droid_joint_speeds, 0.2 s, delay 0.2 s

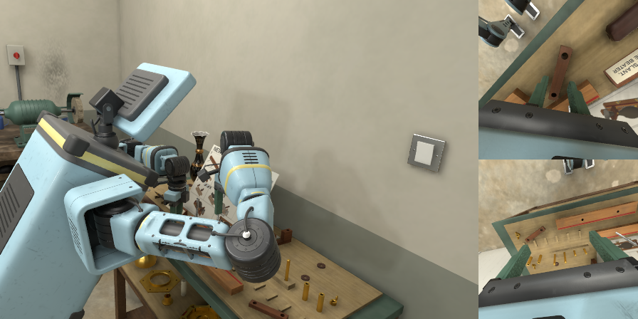R joints 128 67 -64 128 114 -113 68, 360 -302 1036, 0 0 -100, 1 100 0, 110. L joints 111 33 -84 120 83 -94 30, 416 101 842, -1 -1 -100, 82 57 -1, 36. Torso joints 348. Base. Camera -189 -1001 1487, 60 74 -30, 79 -61 7

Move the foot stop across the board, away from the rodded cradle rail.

[0.00, 0.00, 0.00, 0.00, 0.00, 0.00, 0.00, 0.00, -0.10, 0.01, -0.06, 0.00, -0.13, 0.06, -0.01, 0.67, 0.000, 0.000, 0.000, 0.00]
